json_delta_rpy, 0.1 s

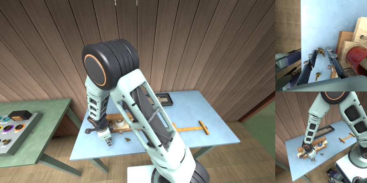R 290 301 24, 0 0 -100, 93 38 0, 40. Base. Camera 3 128 718, 74 -6 -67, -8 -100 0

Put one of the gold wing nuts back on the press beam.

{"arm": {"grip": 0.00}}
